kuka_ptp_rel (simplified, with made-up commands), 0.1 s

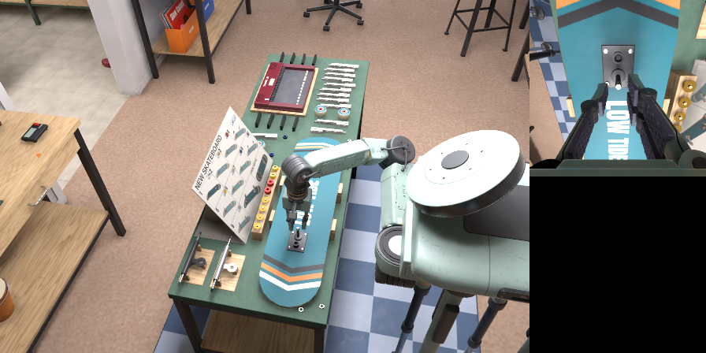R joints 89 105 -61 125 -60 103 -46, 534 -125 144, 0 0 -100, 100 0 0, 26. Torso joints 600. Base. Camera 336 786 1346, 21 -66 -72, -97 -24 -7

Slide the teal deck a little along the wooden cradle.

PTP_REL {A1 0.14, A2 -0.79, A3 -1.16, A4 0.83, A5 -1.25, A6 -0.66, A7 0.05}
